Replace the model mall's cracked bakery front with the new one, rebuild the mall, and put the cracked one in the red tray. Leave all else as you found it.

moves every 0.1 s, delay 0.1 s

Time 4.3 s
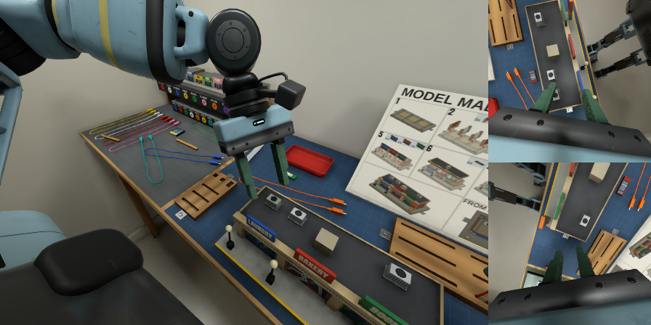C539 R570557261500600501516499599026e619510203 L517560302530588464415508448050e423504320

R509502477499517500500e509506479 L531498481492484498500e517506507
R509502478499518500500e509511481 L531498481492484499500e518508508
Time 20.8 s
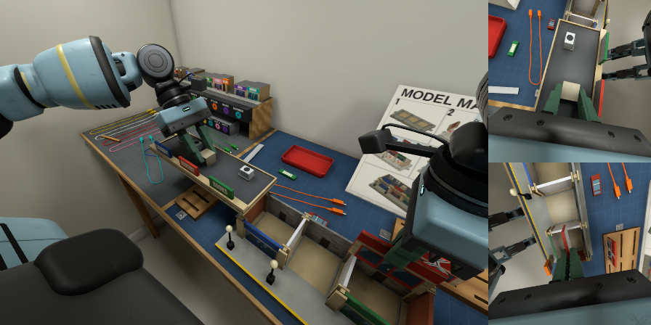C539 R546566279500600500564500577004e605509229 L480569338545582463437500423030e392530316

R454504507
R462509506
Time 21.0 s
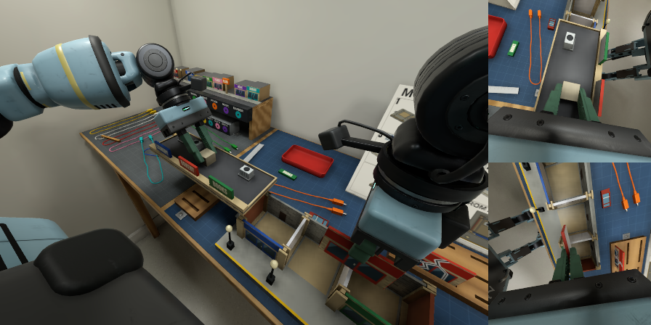C539 R536567281500600500564500577004e598508235 L480569338545582463437500423030e392530316

R476513503
R489513501
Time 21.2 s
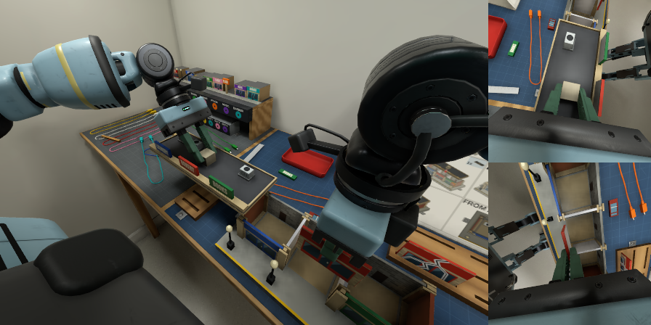C539 R530570281500600499564500577004e594508239 L480569338545582463437500423030e392530315

R497508500
hold
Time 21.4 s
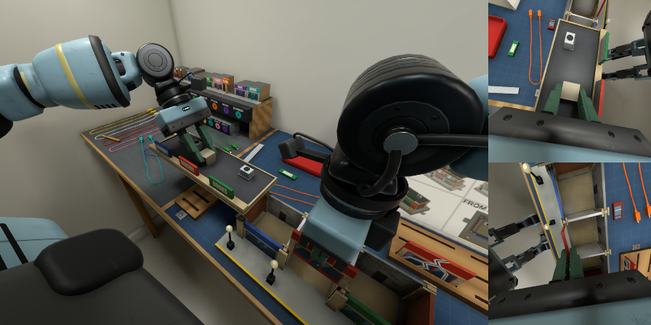C539 R529572282500600500564500577004e593509240 L480569338545582463437500423030e392530316

R500500500
hold
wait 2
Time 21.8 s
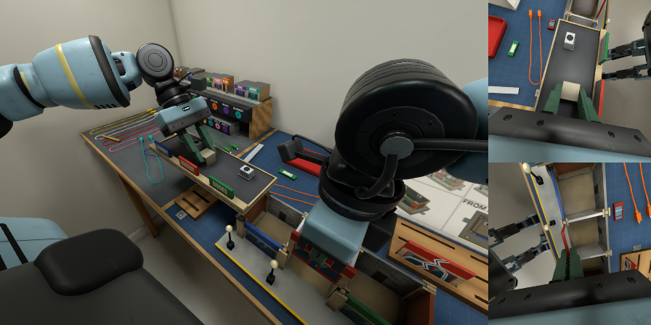C539 R529572282500600500564500577004e594509240 L480569338545582463437500423030e392530316

R500503500
R500507500
R500509500
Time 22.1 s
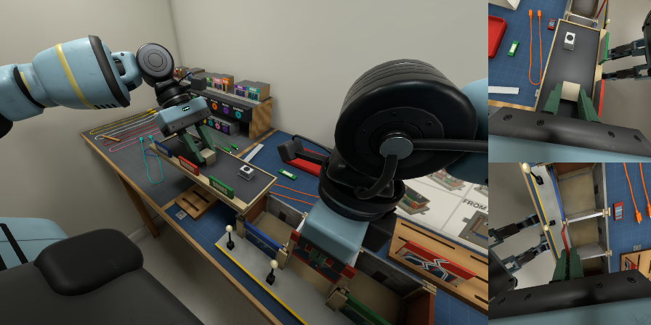C539 R529573282500600500564500577004e594510240 L480569338545582463437500423030e392530316

R500508500
hold
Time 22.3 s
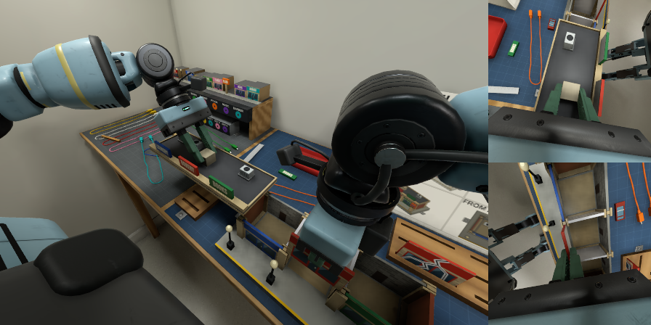C539 R529575282500600500563500577004e594511241 L480569338545582463437500423030e392530316

hold
hold
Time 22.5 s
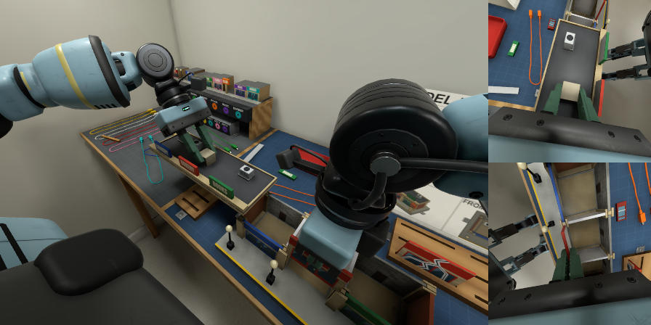C539 R529575282500600500563500577004e594511241 L480569338545582463437500423030e392530316

R501508500
R501517500
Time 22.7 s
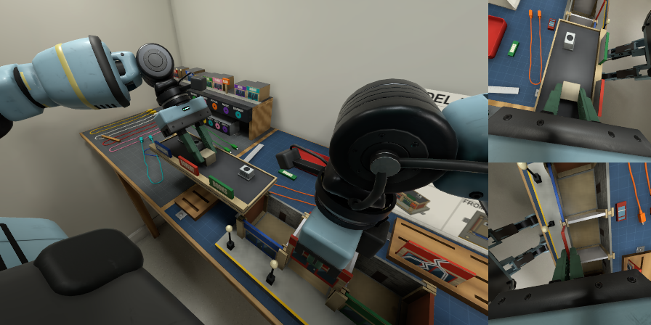C539 R529577282500600500563500577004e594512241 L480569338545582463437500423030e392530316

R500523500
R500523500
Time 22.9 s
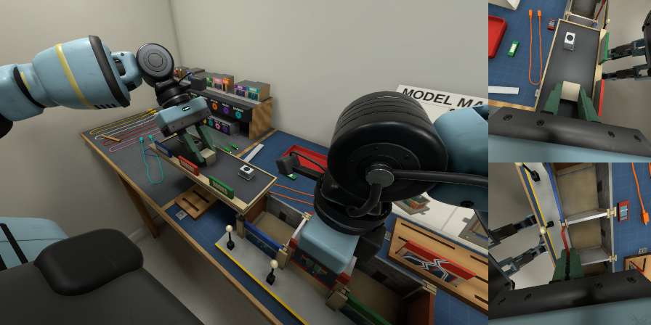C539 R529580282500600500564500577004e594514242 L480569338545582463437500423030e392530316

R500519500
R500514500e499502502
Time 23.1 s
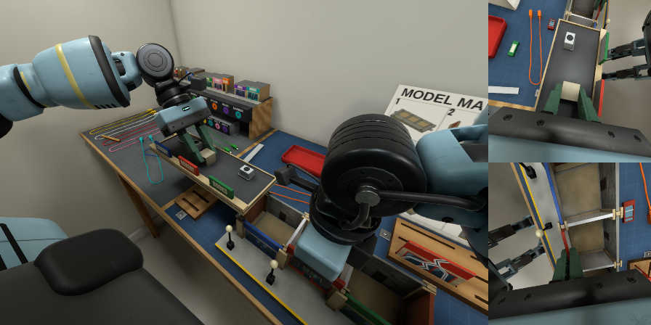C539 R529585282500600500563500577004e594516243 L480569338545582463437500423030e392530316

R500510500e498501502
R500508500
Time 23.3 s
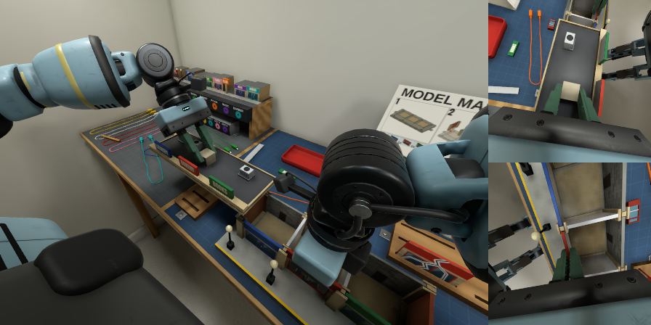C539 R529588282500600500563501577004e594516244 L480569338545582463437500423030e392530316

hold
hold
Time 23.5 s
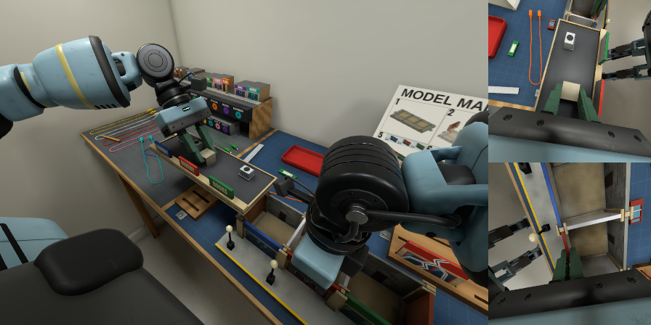C539 R529589282500600500563500577004e594517244 L480569338545582463437500423030e392530316

hold
R500504500500500500522
hold
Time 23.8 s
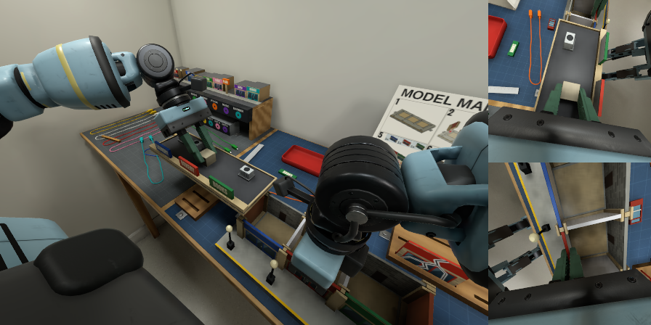C539 R529589282500600500563500577013e594517244 L480569338545582463437500423030e392530316

R500504500
hold
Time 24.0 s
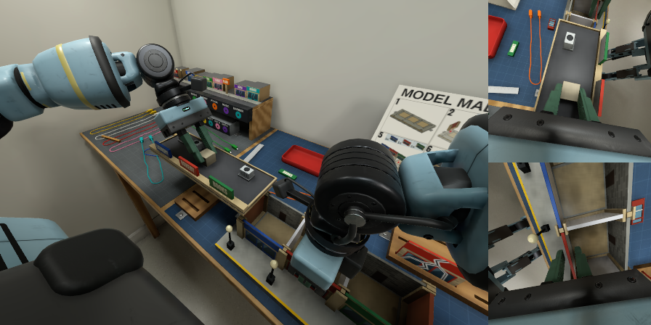C539 R529590282500600500564500577026e594517244 L480569338545582463437500423030e392530316

hold
hold
R500493500
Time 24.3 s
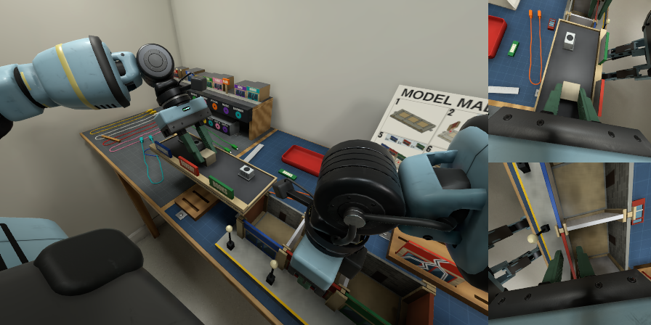C539 R529590282500600500563500577026e594517244 L480569338545582463437500423030e392530316

R500482500
R500470500 L506499495
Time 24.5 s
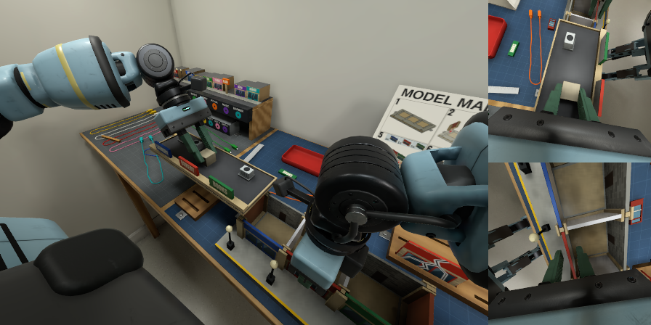C539 R529586282500600500563500577026e594516243 L480569338545582463437500423030e392530316

R500461499 L516499487
R509462500502500502500 L526499478
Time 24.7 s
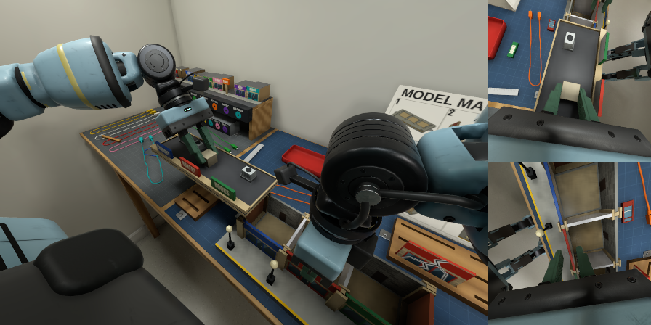C539 R529578282500600500563500577026e594512241 L483569335545582464437500423030e393529316

R526470503505500506500 L534499472
R540482505507500509500 L538499469
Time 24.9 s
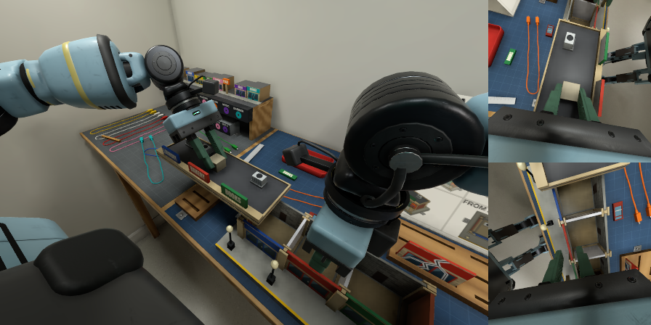C539 R536570283494600505564500577026e600511236 L493569328544582464437500423030e396526318

R548493506508500511500e542515460 L540499467e523487510
R550499506509500511500 L539500468e526487510
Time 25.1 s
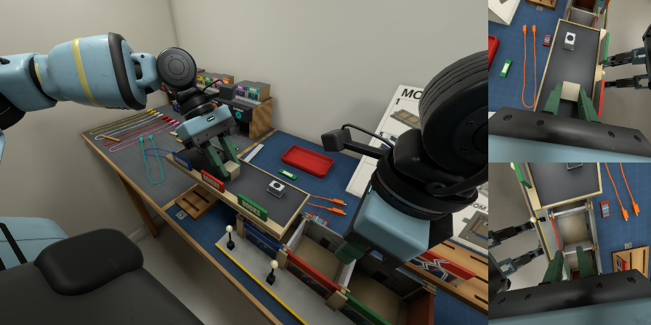C539 R547569284486598511564500577026e608514228 L501569321544582464437500423030e401523320

R550500507510500511500 L538500468e530485510
R550500507510500511500 L539498468e533483509
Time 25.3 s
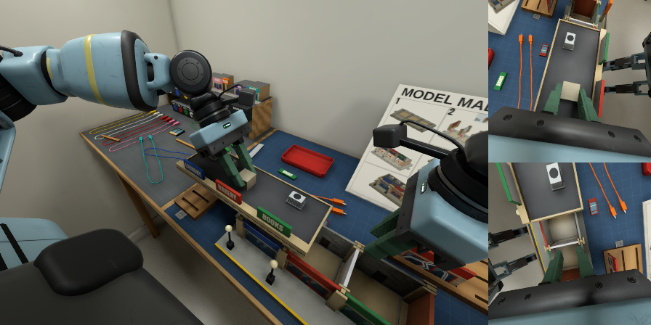C539 R555569285480596517564500577026e617519218 L507569315544582464437500423030e407520322

R551500507510500511500 L539499467e536483508
R551500506509500512500 L539499468e538483506
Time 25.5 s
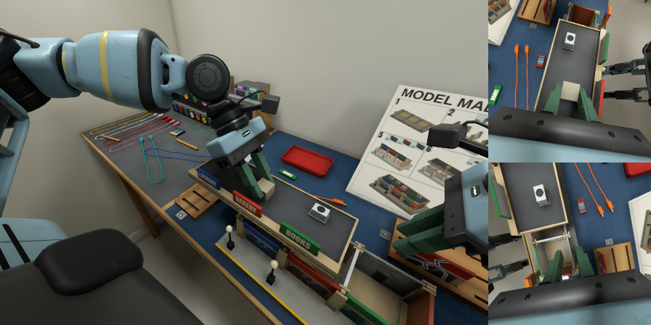C539 R566569287471593524564500577026e623525209 L516569308544582464437500423030e415516324

R551500506509500512500 L539499468e541483504
R546505505509500510500 L538500469e542485502
